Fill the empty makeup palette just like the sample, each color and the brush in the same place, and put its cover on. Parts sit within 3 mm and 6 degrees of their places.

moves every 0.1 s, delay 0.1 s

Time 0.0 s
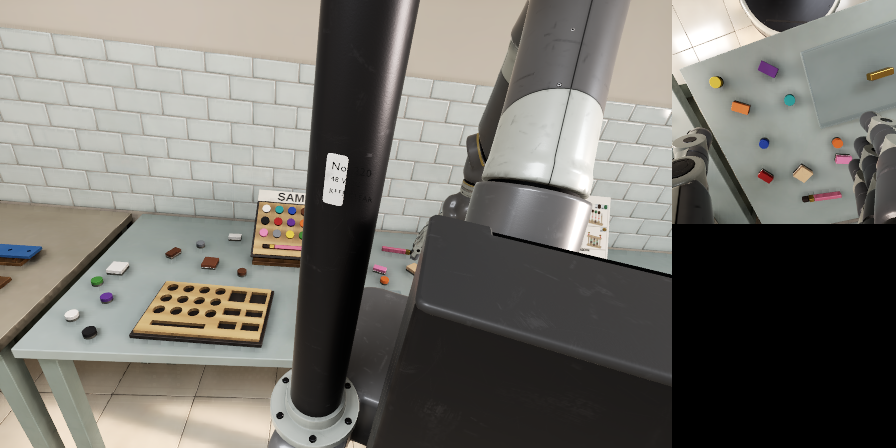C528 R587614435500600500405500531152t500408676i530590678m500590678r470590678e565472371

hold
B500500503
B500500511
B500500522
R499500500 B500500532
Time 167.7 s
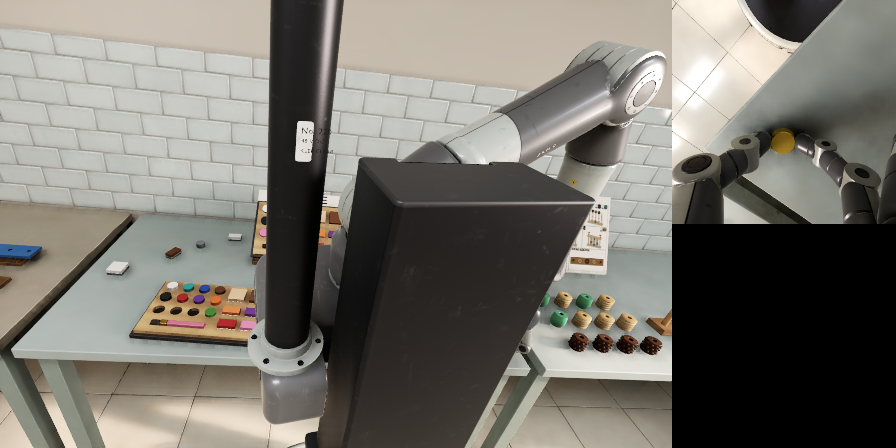C528 R624665414496600504430494571024t500474676i530618663m500521678r470621660e601503390

R499491500i500499500m500496499r500492506
R495483502
R480477510i500498501
R463477519i500494504r500497502
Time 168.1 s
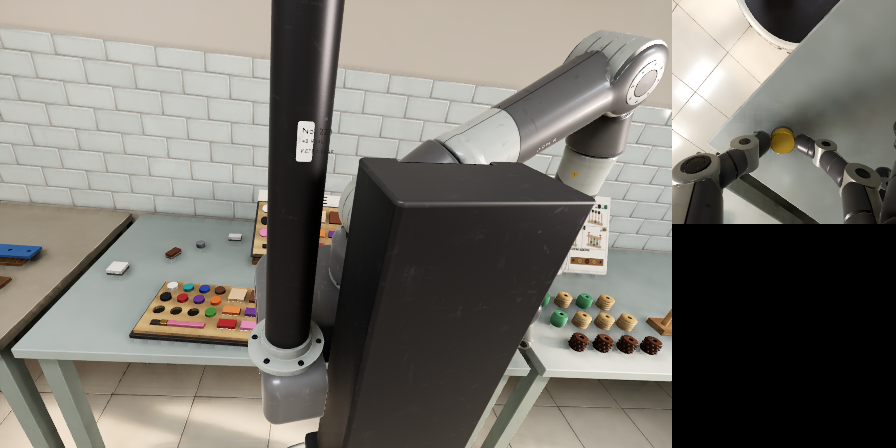C528 R620659416496600504430494571024t500474676i530616663m500521678r470613666e597497390

R451484525
R445492526
R443497526
R443499526
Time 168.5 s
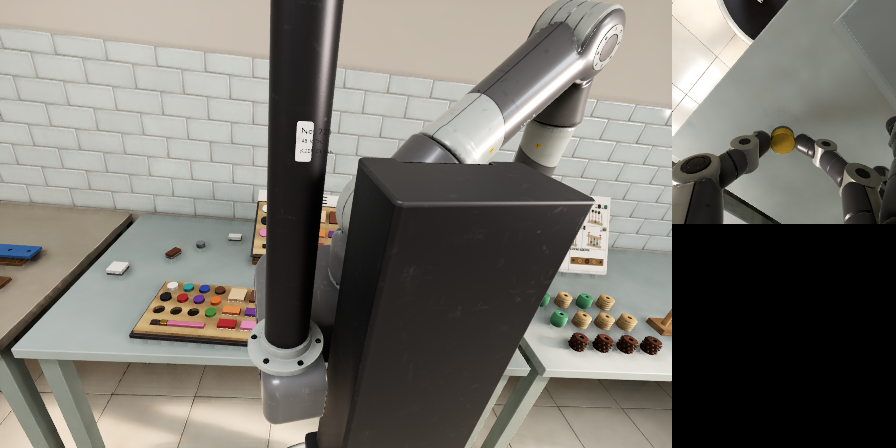C528 R597654427496600504430495571024t500474676i530611667m500521678r470611667e584490403

R442500525
R442500523
R442500521
R441500520
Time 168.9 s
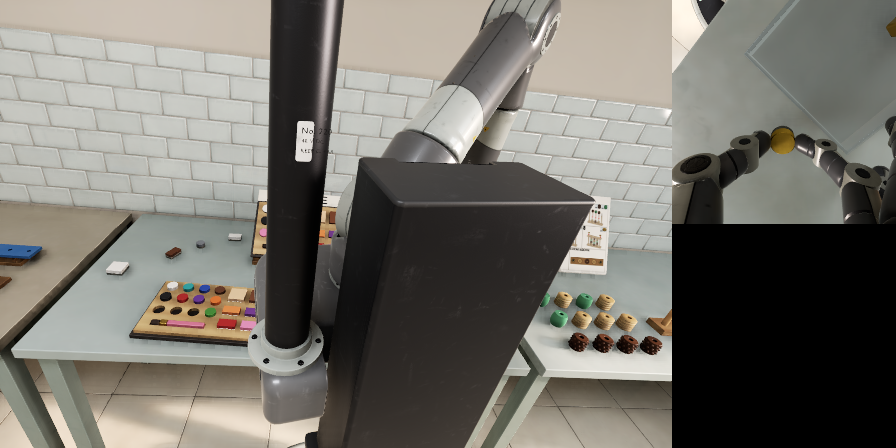C528 R572654438497600504430495571024t500474676i530611667m500521678r470611667e568488418

R440500518
R439500515
R439500512
R439499510
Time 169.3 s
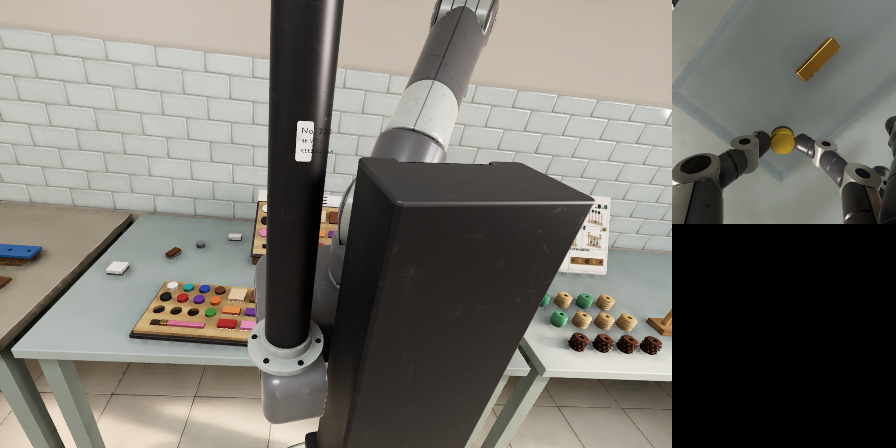C528 R545654445497600504430495571024t500474676i530611667m500521678r470611667e548487429

R438499507
R437500504
R437500501
R438500497
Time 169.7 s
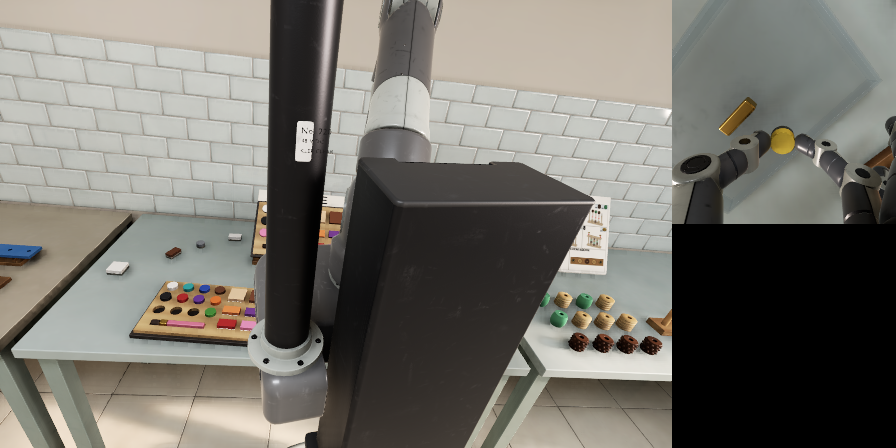C528 R518654447496600504430495571024t500474676i530611667m500521678r470611667e524487434

R438499494
R439499492
R440500490
R441500487
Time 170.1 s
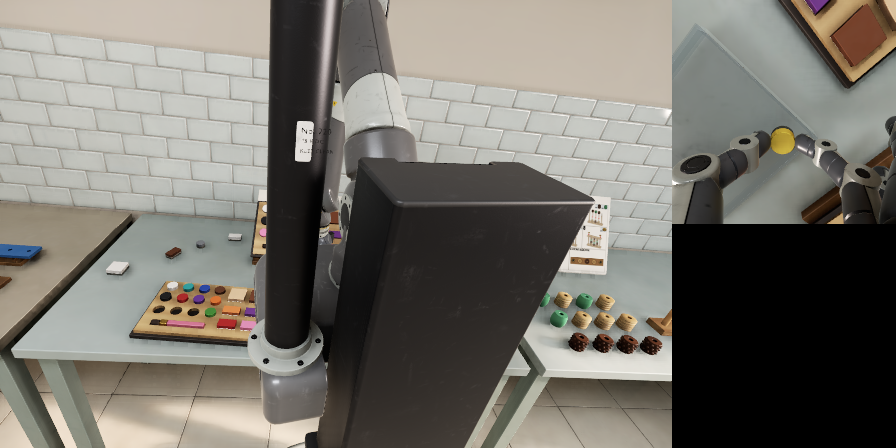C528 R490654444497600504430495571024t500474676i530611667m500521678r470611667e500487430

R442500484
R443500483
R444500481
R444499481
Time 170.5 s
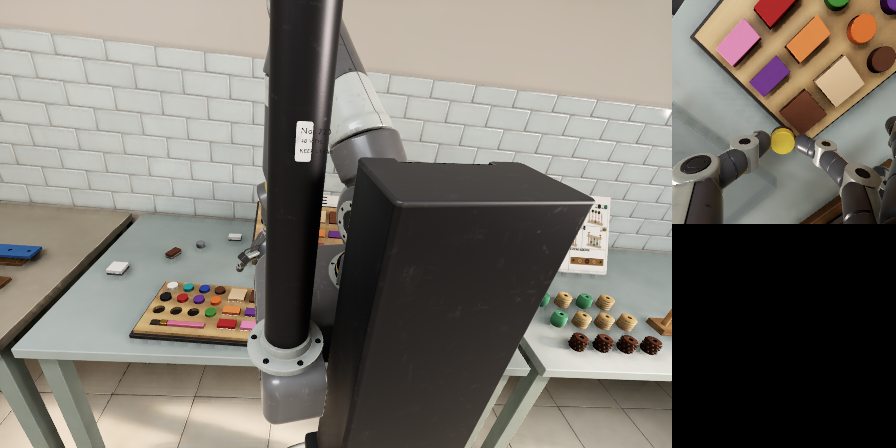C528 R465654437496600504430495571024t500474676i530611667m500521678r470611667e478488419

R444499479
R444500477
R444501476
R446501477
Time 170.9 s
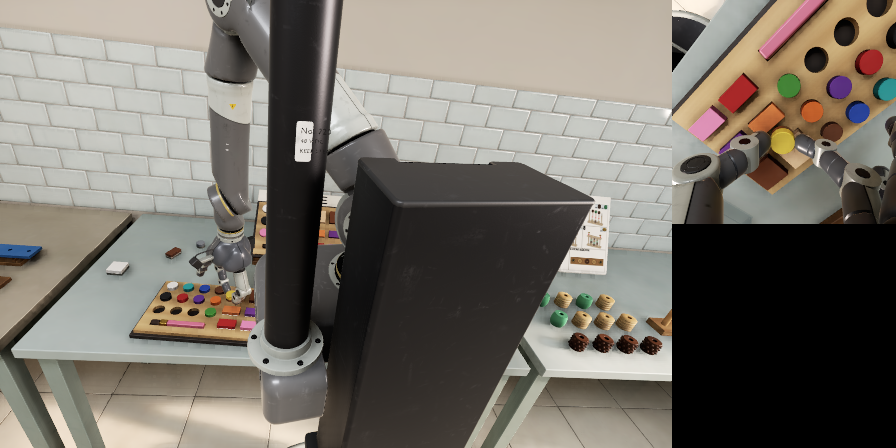C528 R440654427496600504430495571024t500474676i530611667m500521678r470611667e460491401

R455502480
R466503485
R481505492
R492505497
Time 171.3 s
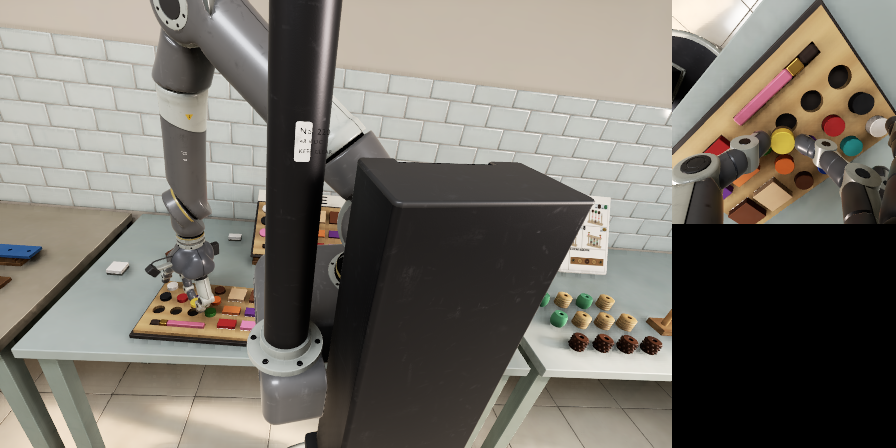C528 R424656421497600504430495571024t500474676i530611667m500521678r470611667e451495390

hold
R500501500
R500500500
hold
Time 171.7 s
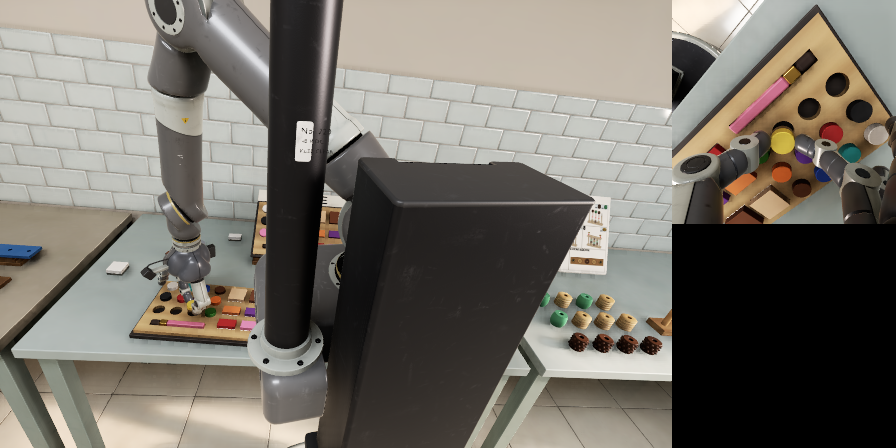C528 R424657420496600504430494571024t500474676i530611667m500521678r470611667e451496390

hold
R500502501
R500505502
R500507502
R500507501
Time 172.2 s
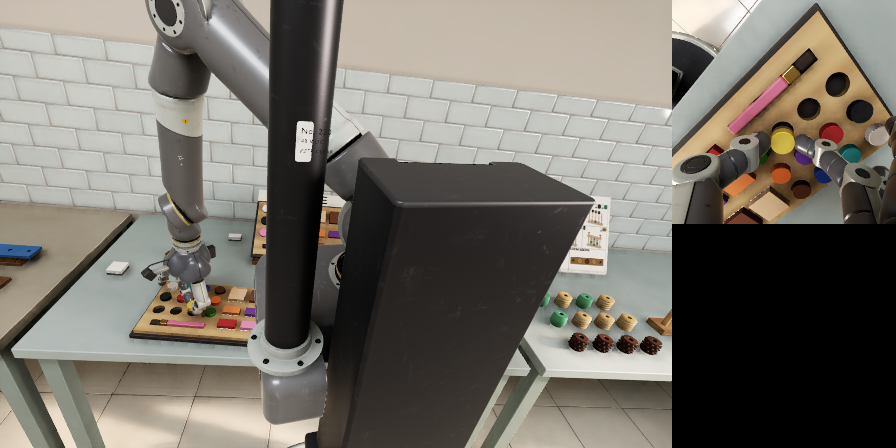C528 R424658421496600504430494571024t500474676i530611667m500521678r470611667e450497392

R500506500
hold
hold
hold
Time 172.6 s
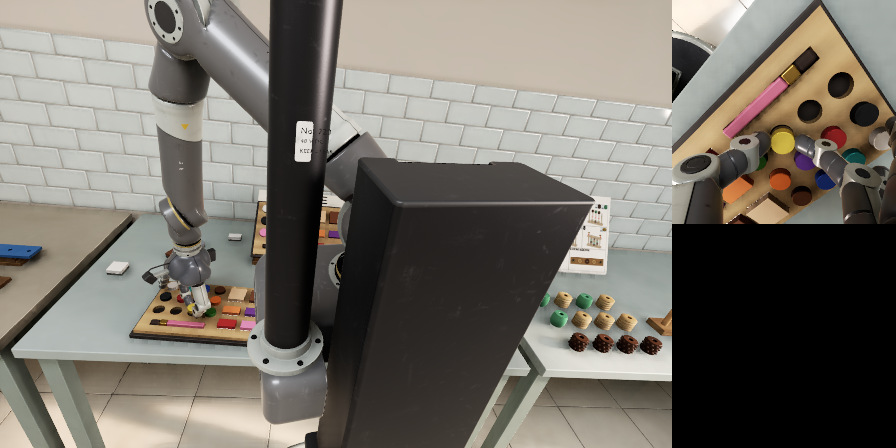C528 R424660421496600504430494571024t500474676i530611667m500521678r470611667e449498392

R501501499
Rm500497499
Rt500501500m500499500
Rt500499500m500501500
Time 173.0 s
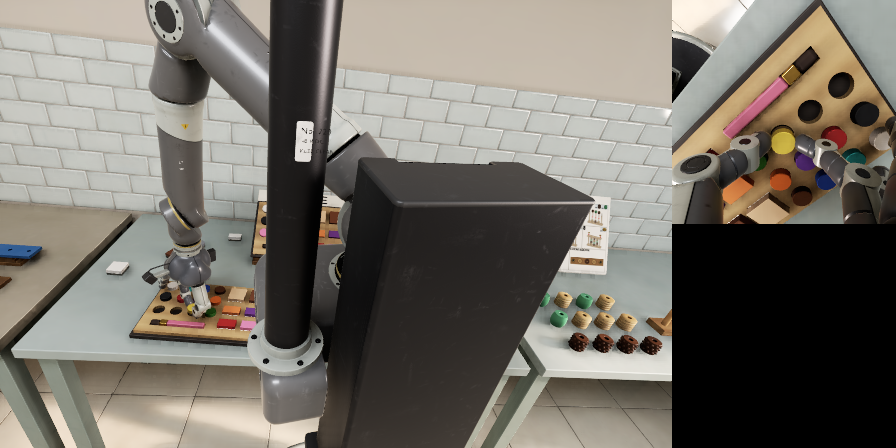C528 R424660421496600504430494571024t500474675i530611667m500522678r470611667e449498392

Rt500497500m500502500
Rt500495500m500503499
Rt500494500m500503499
Rt500494501m500503500
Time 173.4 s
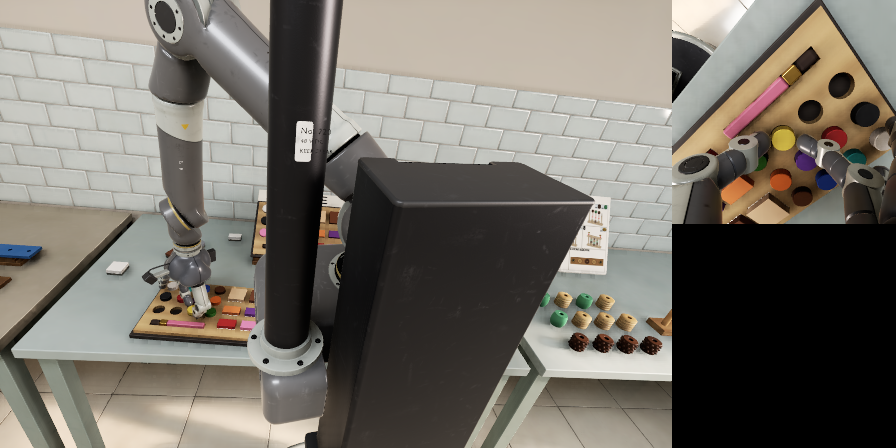C528 R424660421496600504430494571030t500472675i530611667m500525678r470611667e449498392

Rt500495501
Rt500495501
Rt500495501
hold
Rt500496501
Rt500496501
R500499500t500495501i500504497m500503500r500504497
R499493502t500494501i500509494r500508494
R498486509t500497501i500510493r500510492
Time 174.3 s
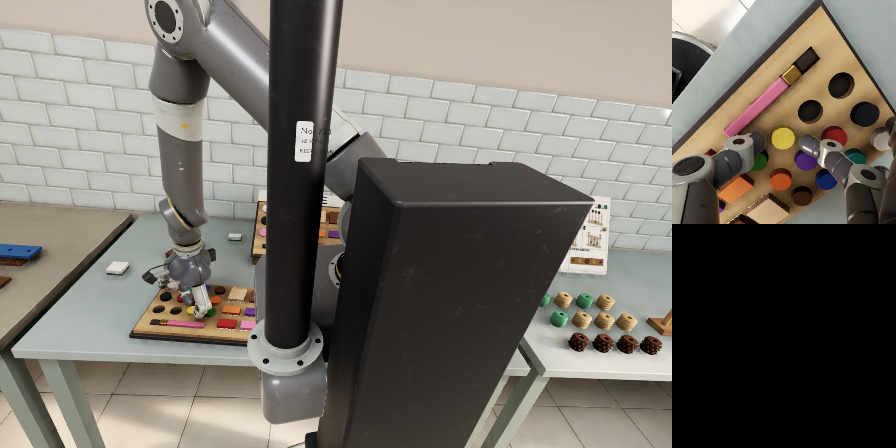C528 R424660421496600504430495571039t500466676i530613666m500528678r470613666e450498392

R493485527t500502500i500508494r500509493
R487489545t500504500i500505496
R484494557r500503497
R484498560r500501499
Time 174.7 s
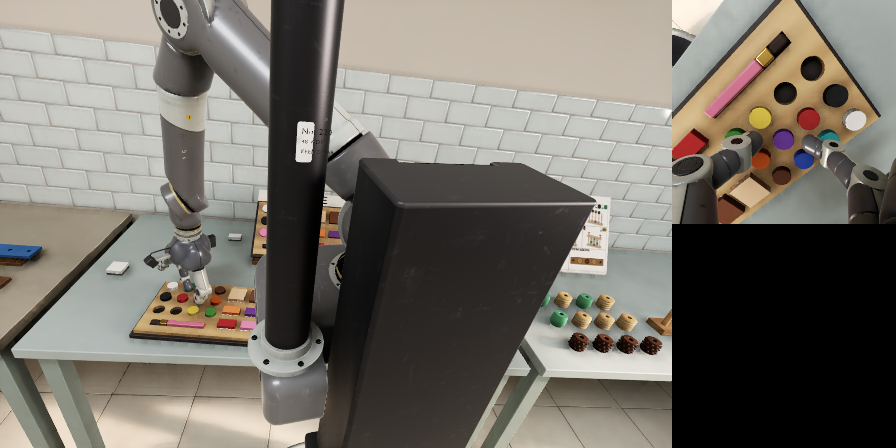C528 R420654435496600504430494571040t500466676i530623658m500530678r470623658e451499397

R484499560i500501499r500501499
R483500560
R484500561i500502498
R484500560
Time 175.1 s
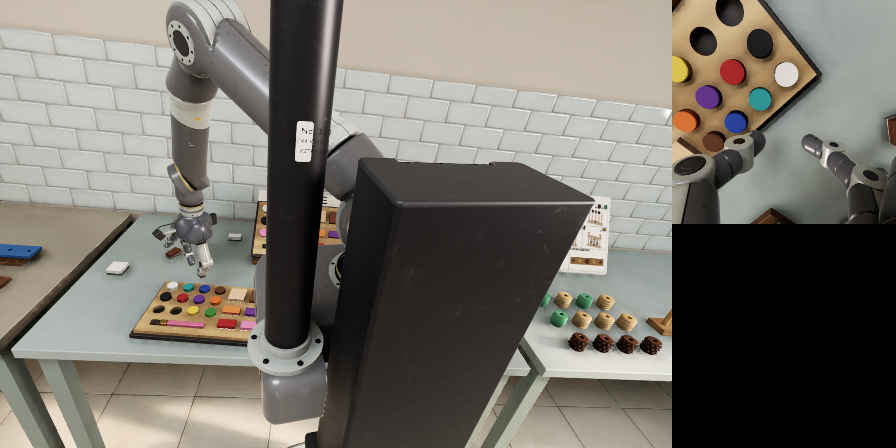C528 R413654462497600503430495571039t500467676i530623659m500530678r470624657e450510409

R484500560
R484500559
R485502556e501540527
R486504551e502543525
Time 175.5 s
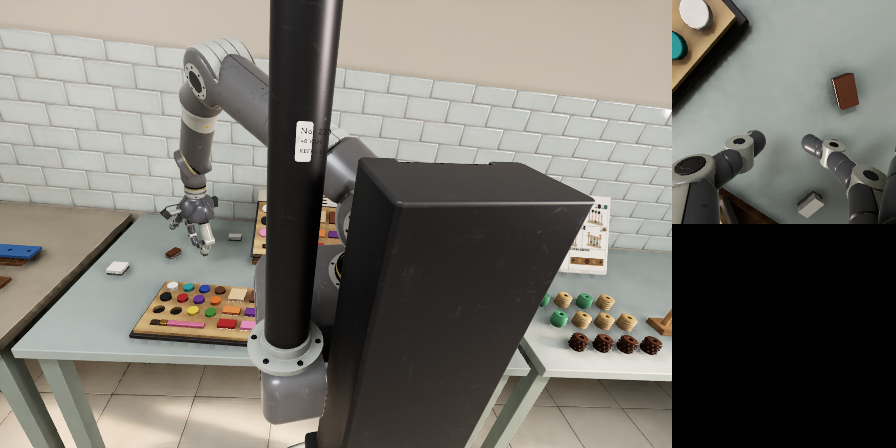C528 R406654488497600503430496571039t500468676i530623659m500530678r470624657e450526422

R488508541e503543522
R491512530e505538519
R495512516e504524512
R498508506e501510504
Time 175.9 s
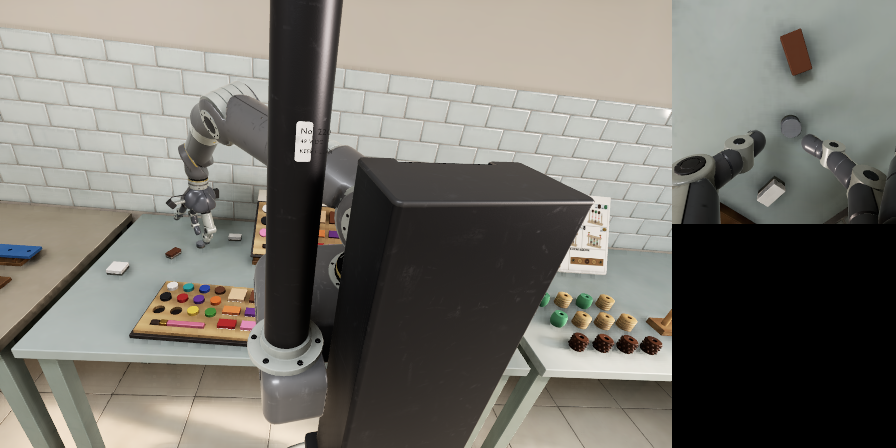C528 R402658504497600503430496571039t500468676i530623659m500530678r470624657e452543430

R499503500
hold
hold
hold
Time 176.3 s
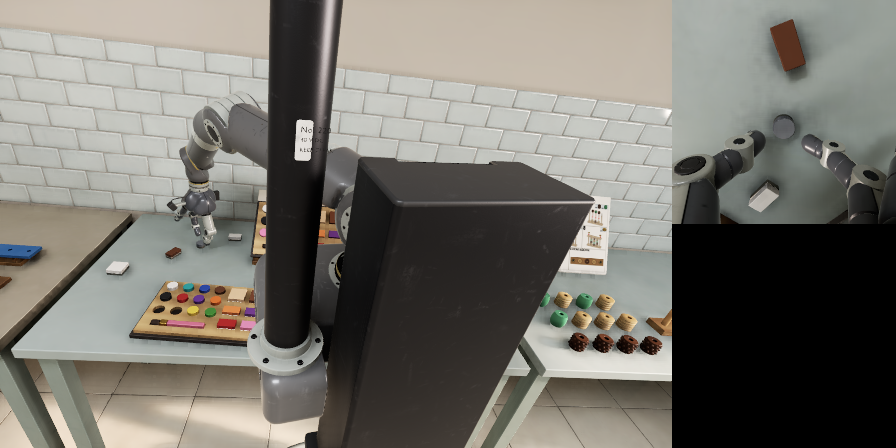C528 R402660505496600504430495571039t500468676i530623659m500530678r470624657e452543430

hold
R497504498
R495508497
R496511497
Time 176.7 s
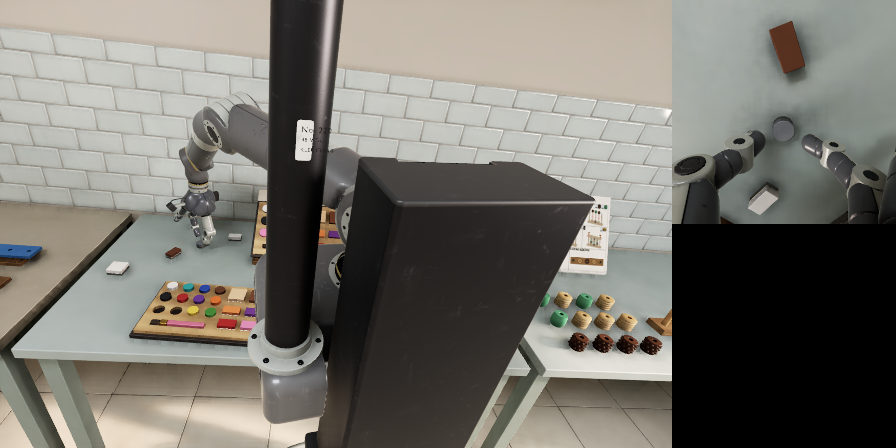C528 R400661504496600504430494571039t500468676i530623659m500530678r470624657e452545430

R499512499t500505500i500502498m500495500
R500509500t500506500
R500504500t500506500m500494500
Rt500506500m500494500
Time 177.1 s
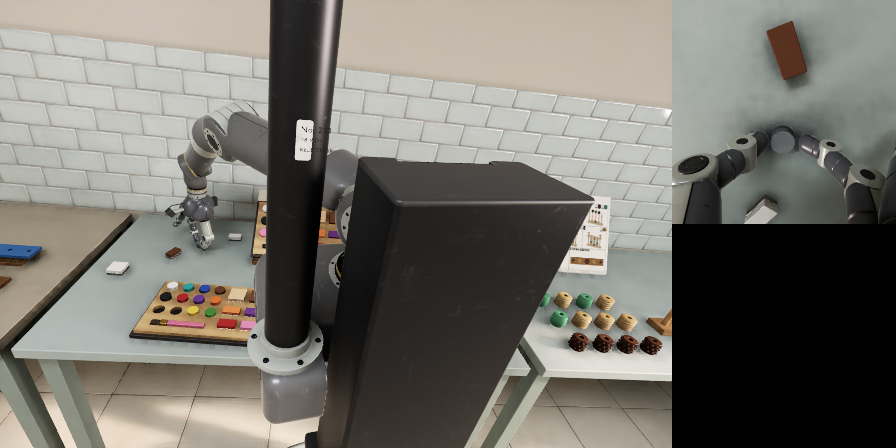C528 R400665504496600504430494571029t500472676i530622660m500525678r470624657e451548430

R500501500t500506500m500494500
Rt500503500m500499500
R501501500t500503499i500501499m500495498r500498502
Rt500503498i500499501r500495505
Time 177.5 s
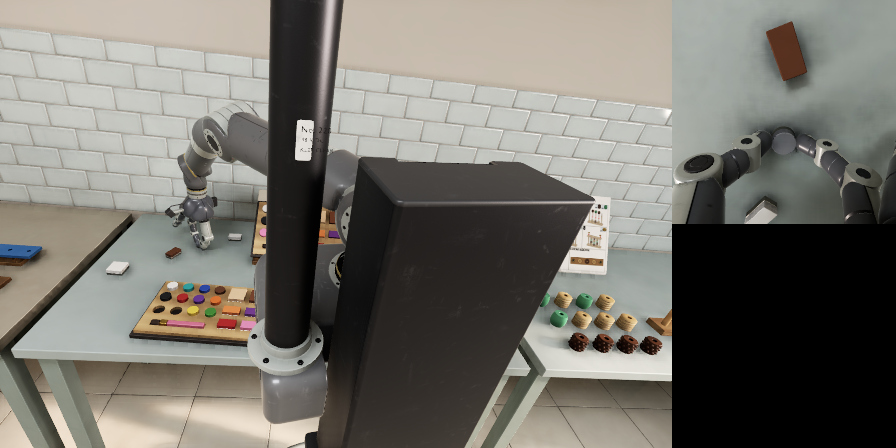C528 R400665504496600504430494571025t500475677i530622660m500523679r470624657e451548430

Rt500504499i500497502m500493498r500493506
Rt500504499i500497502r500493506
Ri500498502r500496503
R500496500i500494504r500496503
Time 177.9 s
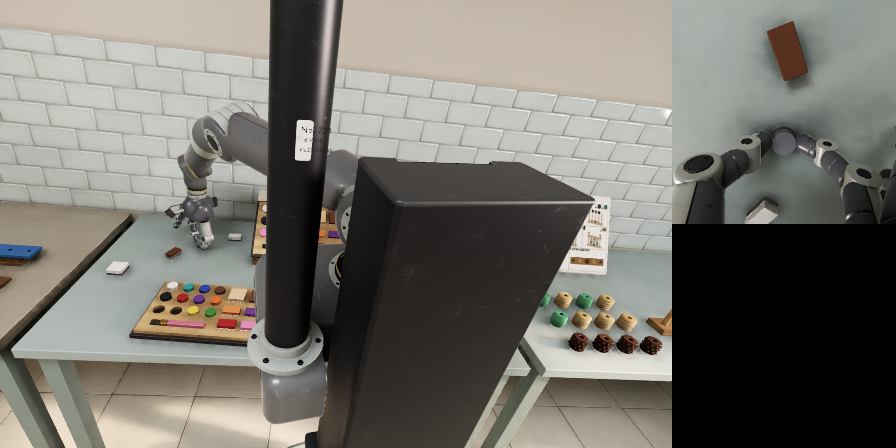C528 R400665504496600504430494571024t500476676i530618663m500523678r470617664e451548430

R500488499
R501479490i500496503r500497502
R504475473i500497502
R507478460
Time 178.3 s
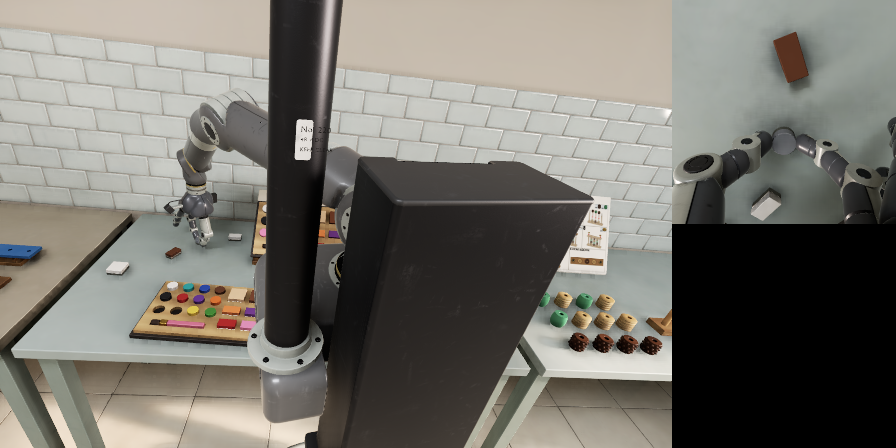C528 R401658498496600504430494571024t500475676i530613667m500523678r470613666e450536426

R509486449r500497501
R510493442499500499500
R510497439e494465466
R510499439
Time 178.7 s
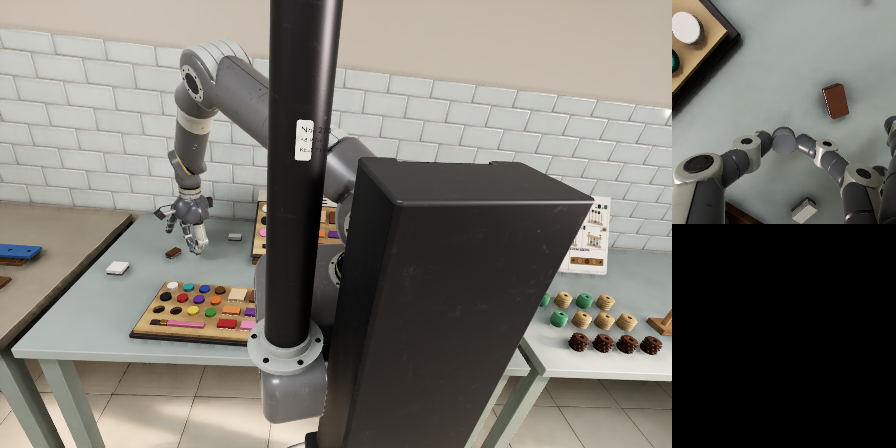C528 R405654474495600504430494571024t500475676i530610668m500523678r470610668e448516412

R510500439
R510500440
R510500439
R510500439
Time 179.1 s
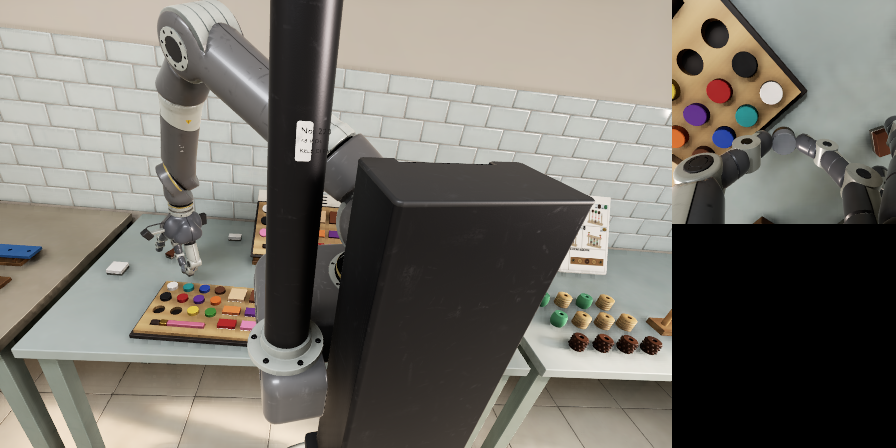C528 R409654447496600504430494571024t500475676i530610668m500523678r470610667e448504399

R510501441
R509502447
R507503459
R505504472
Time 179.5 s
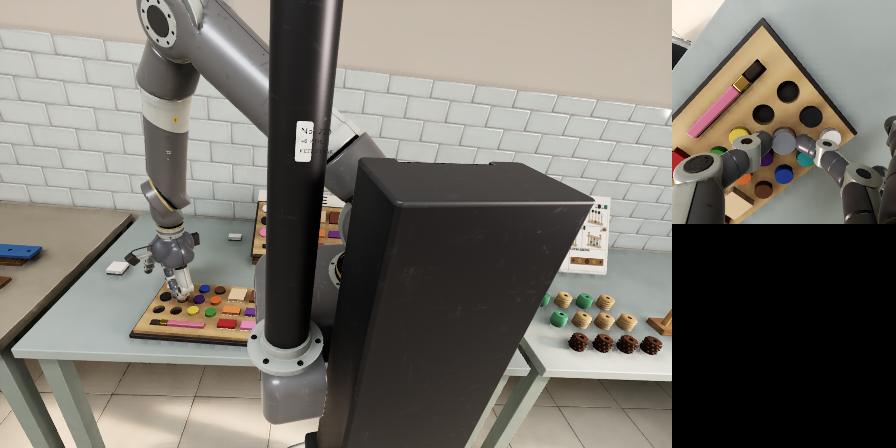C528 R412655424496600504430494571024t500475676i530610668m500523678r470610667e448498388

R502505486
R500505495
hold
hold
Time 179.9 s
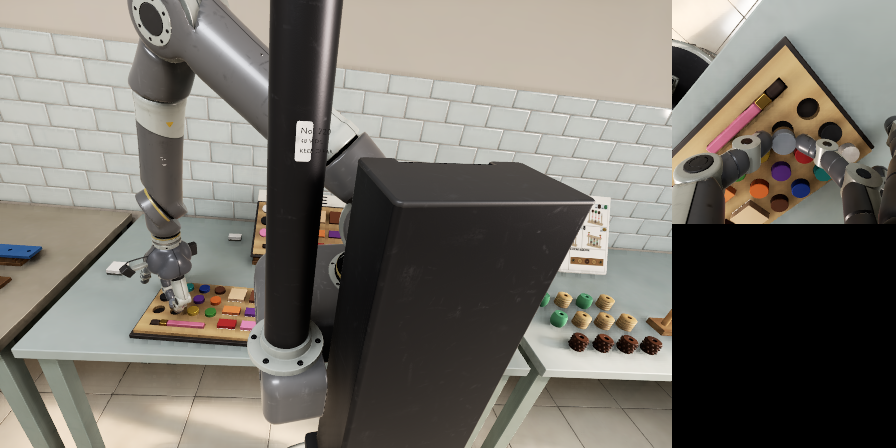C528 R413656421496600504430495571024t500475676i530610668m500523678r470610667e447499387

hold
R501504500
R501507500
R501508500
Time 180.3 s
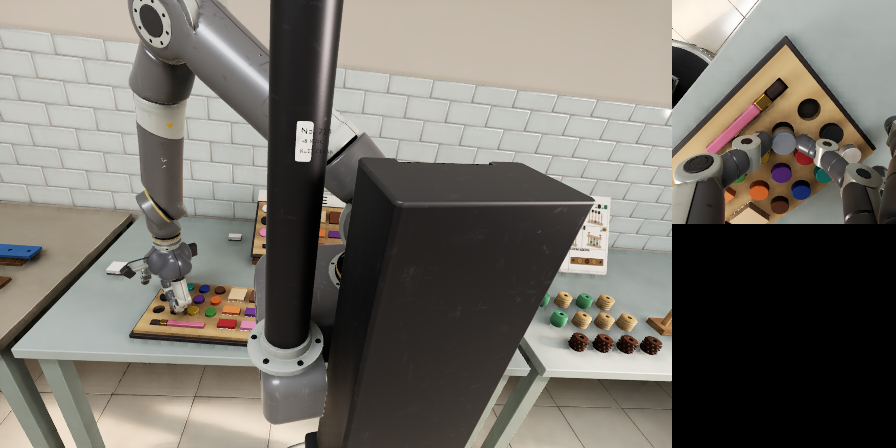C528 R413658420496600504430495571024t500475676i530610668m500523678r470610667e446500387

R500507500
R500505500
hold
hold
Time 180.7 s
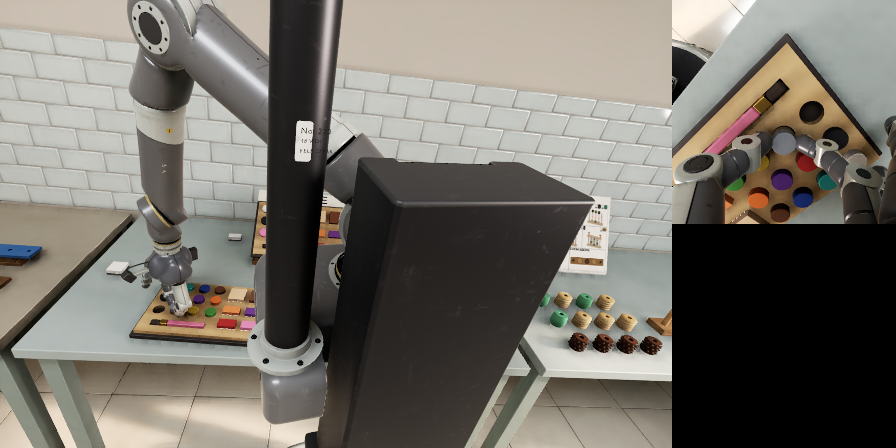C528 R413660420496600503430495571024t500476676i530610668m500523678r470610667e446502388

R500502500
Rt500503499m500495499
Rt500501500m500498500
Rt500499500m500501500
Rt500497500m500502499
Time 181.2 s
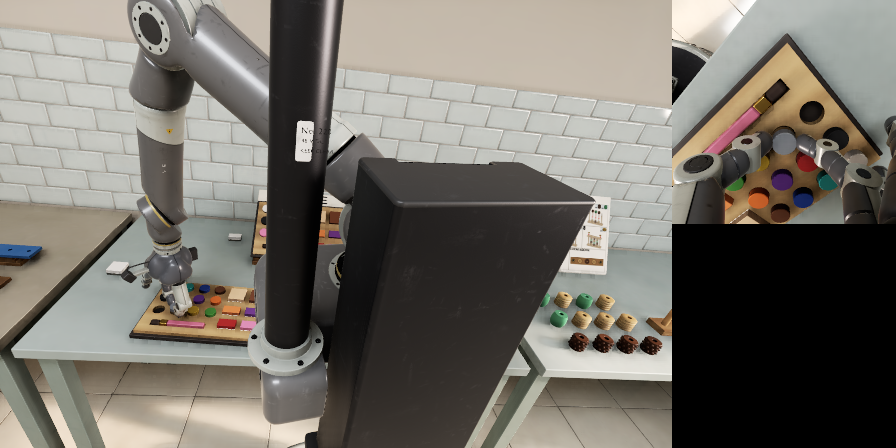C528 R413660420497600503430495571025t500475676i530610668m500524679r470610667e445502388

Rt500496500m500503499
Rt500494500m500504499
Rt500493500i500507495r500507496
Rt500493501i500510492m500502500r500511493
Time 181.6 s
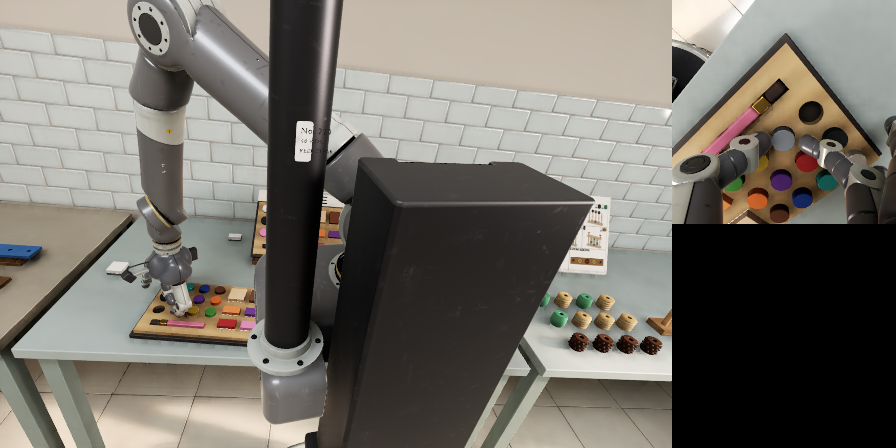C528 R413660421496600503430495571032t500473675i530612667m500528678r470612666e445502388

Rt500494501i500511492r500511492
Rt500494501i500508494r500507494
Ri500504496
hold
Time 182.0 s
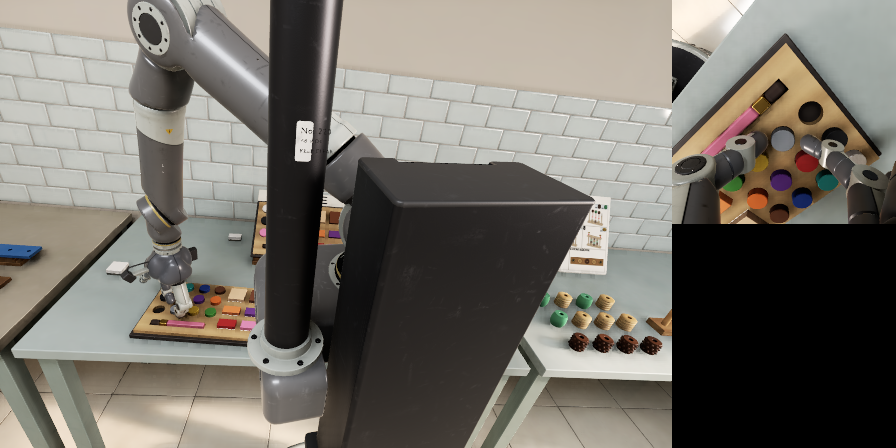C528 R413660421496600503430495571036t500469675i530624658m500528678r470623658e445502388

Ri500502498r500502499
R501499500t500495501m500501500e499500496
R501492500i500505496
R501481500t500498501i500504496
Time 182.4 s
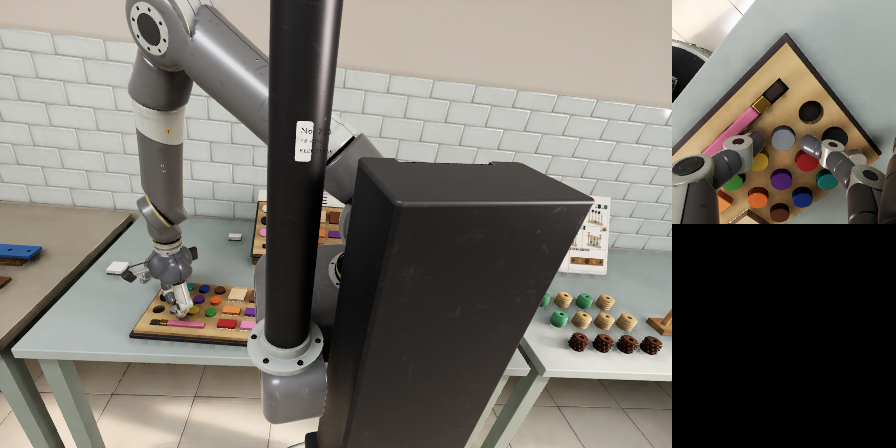C528 R413659421496600503430495571040t500465676i530623659m500529678r470625657e446501387

R502462501500501500500t500502500i500502498
R504447503500503500500
R510442507500508499500t500503499
R518445514501514499500
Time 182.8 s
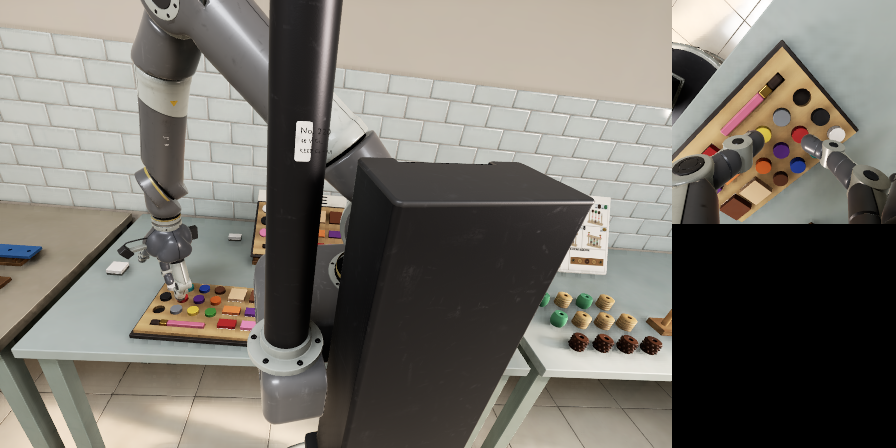C528 R415638422496600504434494575039t500467676i530625657m500529678r470625657e455487380

R528461523501522498500
R538479529500530497500
R542492533500533497500
R542498534500533497500e497503505
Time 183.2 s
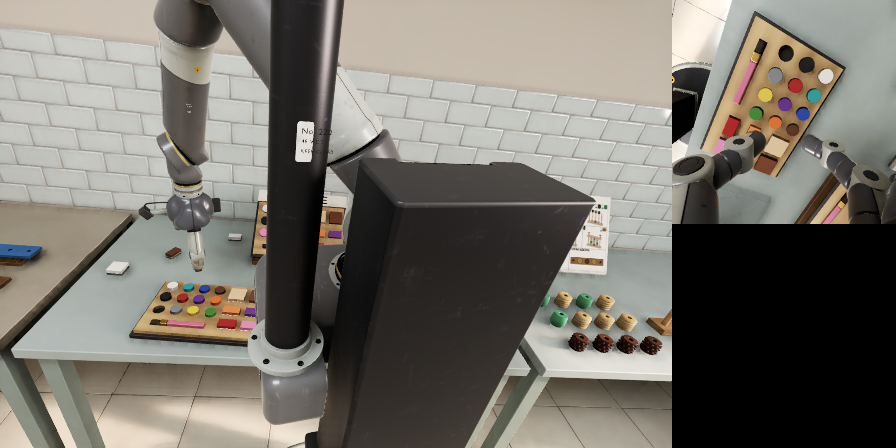C528 R430627434500600505469495595038t500468676i530625657m500529678r470625657e462480378

R542500534500533497500e494506507
R542500533501533498500e494507511
R542500533501532498500
R543500534500533497500
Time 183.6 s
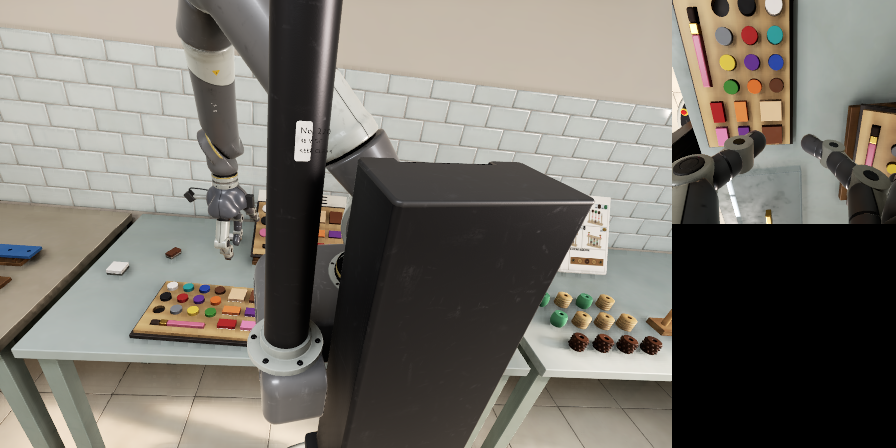C528 R449627448506600504519495598038t500468676i530625657m500529678r470625657e460483383

R542500534499532497500
R541501534499532498500
R542500534499533498500
R543500533499532498500
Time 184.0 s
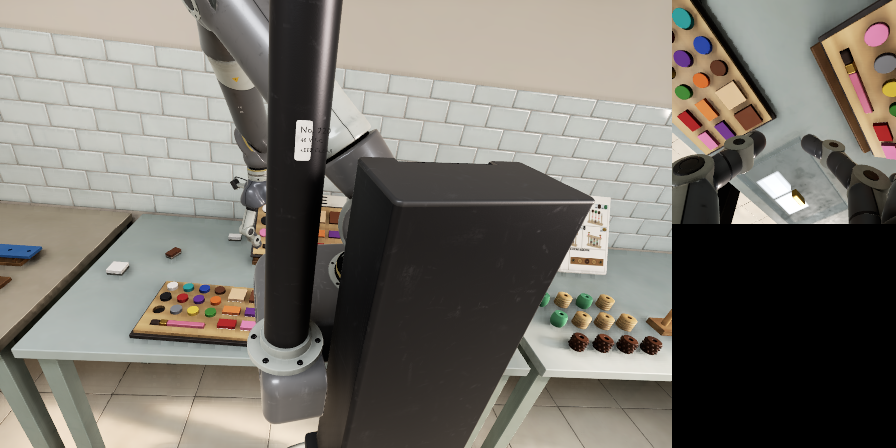C528 R468627463510600498564496576038t500468676i530625657m500529678r470625657e458489394

R543500534499532499500e497519530
R542500534499532499500e499521533
R542500534499532498500
R543500534499533499500
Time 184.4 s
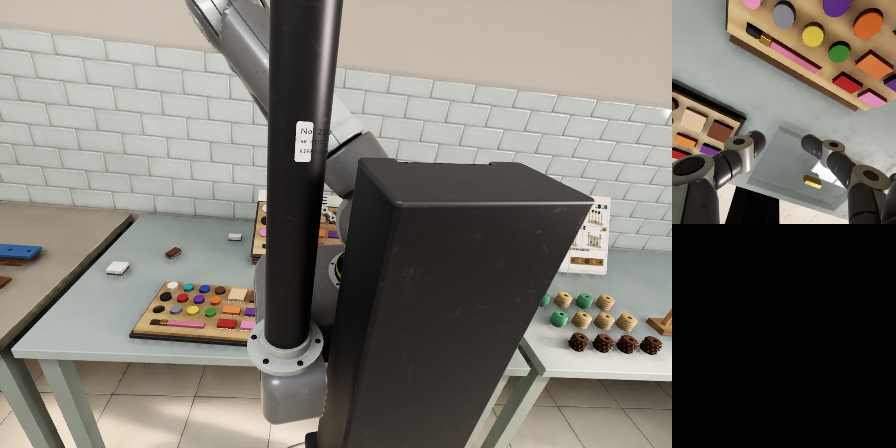C528 R487627477509599491593495536038t500468676i530625657m500529678r470625657e458498409

R543501533499532500500
R544500533498532500500
R543500533498532500500
R543500534499532500500
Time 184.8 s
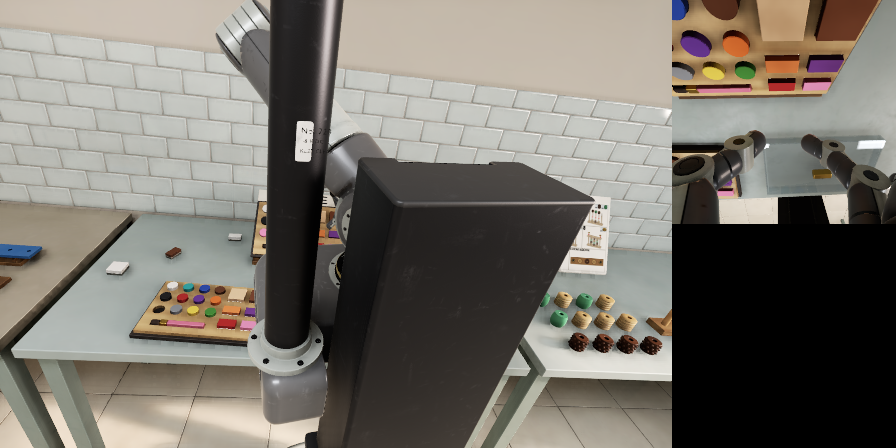C528 R506627492503599484599495487038t500468676i530625657m500529678r470625657e465508427

R543500533499533500500
R544500533499533501500e529526537
R544501533499532501500
R544501532499532501500
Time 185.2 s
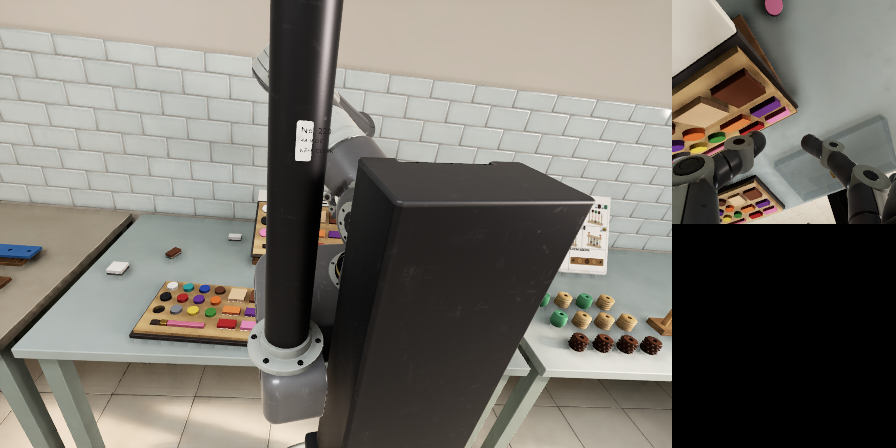C528 R525627506494598482580494440038t500468676i530625657m500529678r470625657e478519443

R544501532500532501500
R543504532500532502500
R539519530500529502500
R534536525501525501500
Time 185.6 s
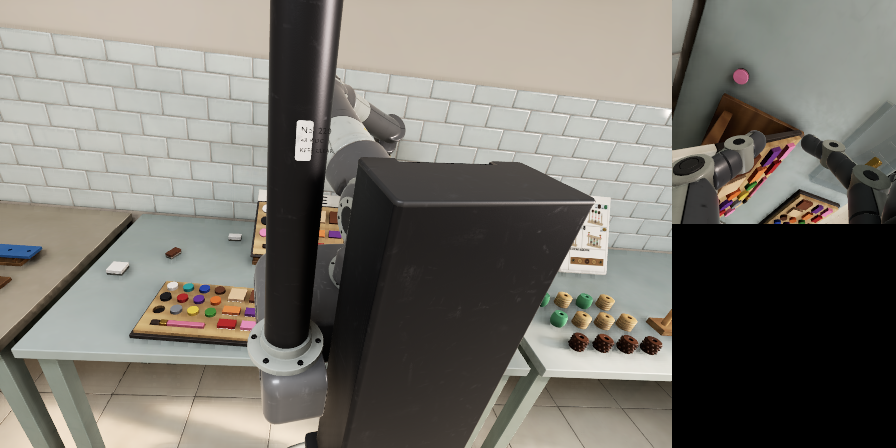C528 R543630520484598485543493410038t500468676i530625657m500529678r470625657e497532455

R522551517501517501500
R509557511502509501500e515544510
R490550516502504500500e506541506
R475538524
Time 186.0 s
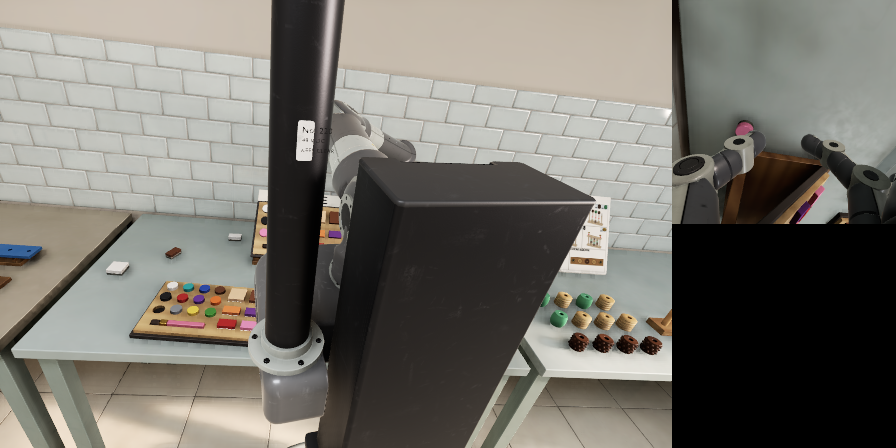C528 R548653527481597488526493404038t500468676i530625657m500529678r470625657e507551460

R470523525
R475512520
R483504513
R491502507
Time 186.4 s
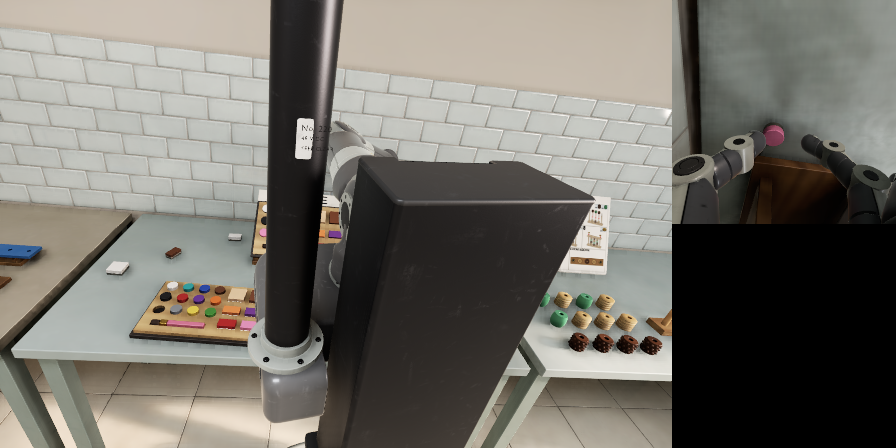C528 R538659536481598489526494404038t500468676i530625657m500529678r470625657e508559461

R496501503
hold
hold
hold
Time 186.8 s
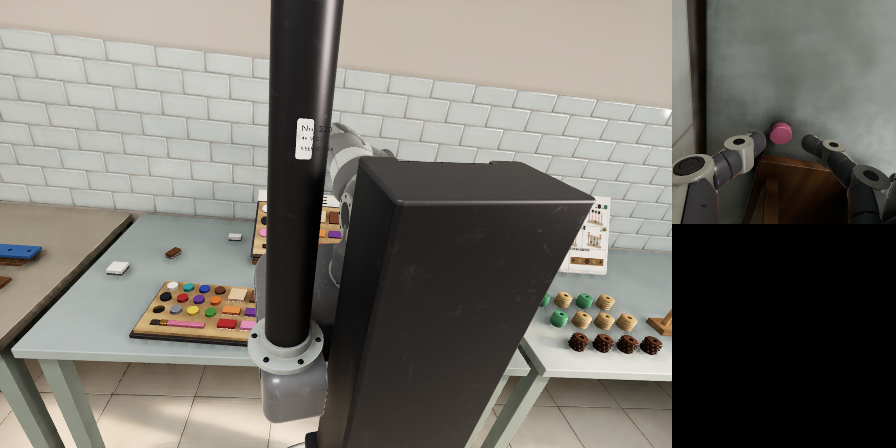C528 R537660537481598489527495404038t500468676i530625657m500529678r470625657e508559461

hold
R499495500500500501500
R499491500499500503500
R498495501498500506500
R497504501498500508500
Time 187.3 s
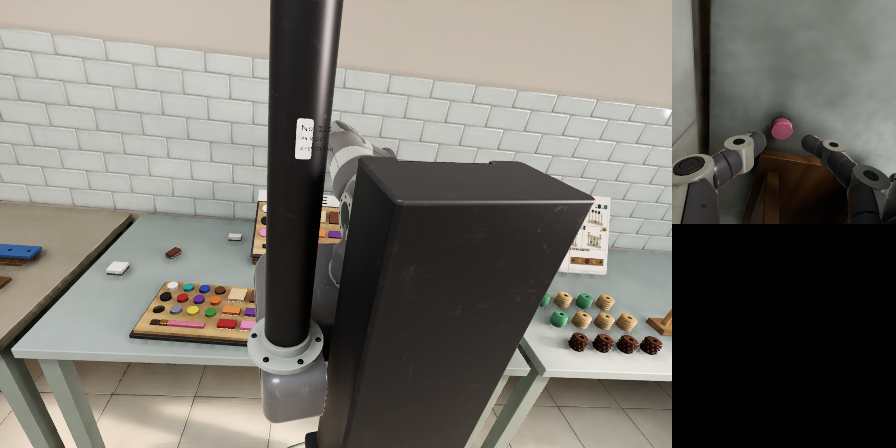C528 R536657537478597489527495404038t500468676i530625657m500529678r470625657e511558461

R499507500498500506500
R500505500
R499502500
hold
